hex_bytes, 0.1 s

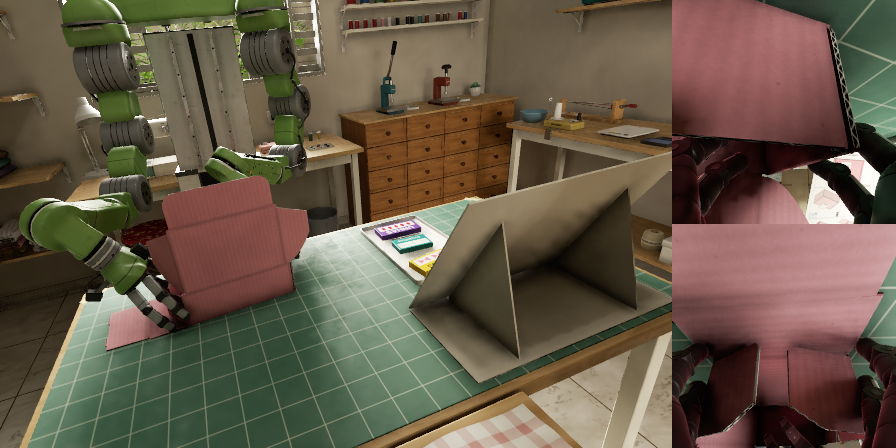R -364 429 640, 53 82 22, -38 0 93, 123, tips 18 -71 145, 18 68 146, -18 74 147, -18 -78 144. L -155 399 723, 48 70 -53, 75 -2 66, 60, tips 19 41 145, 18 -35 145, -18 -39 146, -18 29 145. Base. Camera 453, -4 41 91, 100 9 0

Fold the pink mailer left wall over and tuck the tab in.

8017FC80280080080025B8008008008008008008008008008008008007FF7FF80580080080003E8008008008008108008008008008007EC807800800800
